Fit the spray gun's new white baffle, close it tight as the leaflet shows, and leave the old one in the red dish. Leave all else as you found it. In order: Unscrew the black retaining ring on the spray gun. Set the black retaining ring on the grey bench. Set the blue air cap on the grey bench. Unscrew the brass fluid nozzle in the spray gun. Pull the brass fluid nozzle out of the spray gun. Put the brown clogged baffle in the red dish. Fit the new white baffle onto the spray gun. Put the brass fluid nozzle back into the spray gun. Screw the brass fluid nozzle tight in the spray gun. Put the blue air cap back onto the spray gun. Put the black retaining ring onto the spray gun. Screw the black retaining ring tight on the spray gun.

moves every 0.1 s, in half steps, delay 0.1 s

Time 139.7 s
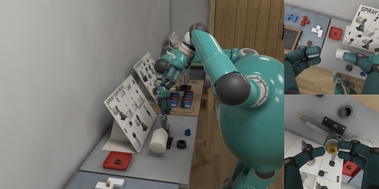C521 R516632547500600500541500409023t500479629i512520630m488520630e552577612 L513579496444583502503500600042t500531629i512471630m488471630e558558426

hold
R500500500500496500500
hold
hold
R500500500500502500500t500505500i500496500m500496500
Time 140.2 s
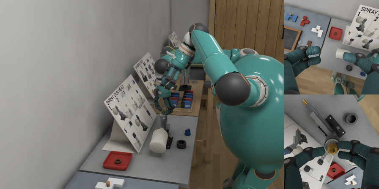C521 R516632547500600500558500418023t500479629i512520630m488520630e552578612 L513579496444583502503500600042t500531629i512471630m488471630e558558426

R500498500t500506500i500495500
R500498500500500500500t500505500m500496500
R500500500500498500500t500503500i500495500m500496500
Rt500498500i500499500m500499500
R500500500500504500500t500503498i500497498m500497498
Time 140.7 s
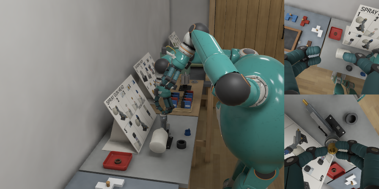C521 R516631547500600500558500418013t500484629i512514631m488515630e552577612 L513579496444583502503500600042t500531629i512471630m488471630e558558426

R500500500500524500500t500510494i500491495m500491496e500492500
R500500502500542500500t500517489i500486491m500486492
R500500502500552500500
R500500500500554500500t500517489i500484491m500484491
R500500500500554500500t500516490i500484492m500485492
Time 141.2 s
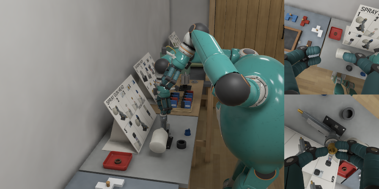C521 R516631547500600500525500403012t500485628i512514630m488514630e552576612 L513579496444583502503500600042t500531629i512471630m488471630e557559426

R500500500500554500500t500515491i500485492
R500502502500554500500t500514491i500486492m500486493e502490500
R500502502500554502500t500513492i500487493m500488493
R500502502500552502500t500512493i500488494m500489494
R500502502500554500500t500511493i500489494
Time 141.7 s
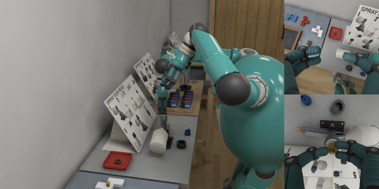C521 R516631547500600500475499403012t500485629i512514631m488514630e552575612 L513579496444583502503500600042t500531629i512471630m488471630e558558426

R500502502500554500500t500511494
R500502502500554500500t500510495m500490495
R500502502500554500500i500490495
R500502502500554500500e500490498
R500502502500554500500
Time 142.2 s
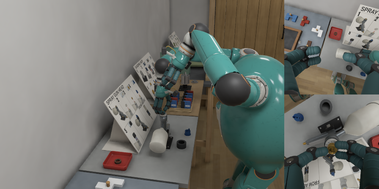C521 R516631547500600500432500427012t500485629i512514631m488514630e553574612 L513579496444583502503500600042t500531629i512471630m488471630e557558426

R500502502500552500500
R500502502500554500500t500509495m500491495
R500502502500554500500
R500504502500554500500
R500504502500554500500
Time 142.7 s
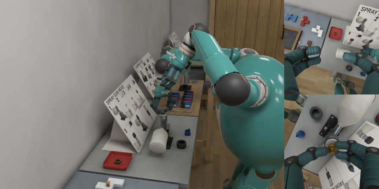C521 R516631547500600500405500469012t500485629i512514631m488514630e553573612 L513579496444583502503500600042t500531629i512471630m488471630e557559426

R500504502500554500500e500490498
R500504502500554500500
R500504502500552500500
R500504502500552500500
R500504502500554500500
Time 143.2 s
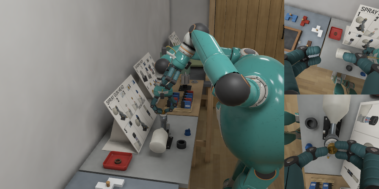C521 R516631547500600500402500518012t500485629i512514631m488514630e553571612 L513579496444583502503500600042t500531629i512471630m488471630e557559426

R500504502500554500500
R500504502500554500500
R500504502500554500500e502490499
R500504502500554500500
R500504502500554500500
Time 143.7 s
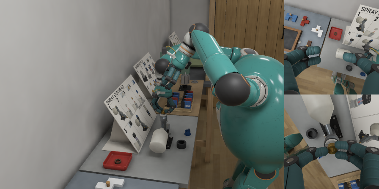C521 R516631547500600500422500563012t500485629i512514631m488514630e553569611 L513579496444583502503500600042t500531629i512471630m488471630e557559426

R500504502500554500500
R500504502500554500500t500510494i500490494m500490494
R500504502500554500500
R500504502500554500500e502490499
R500504502500554500500t500511494i500489494
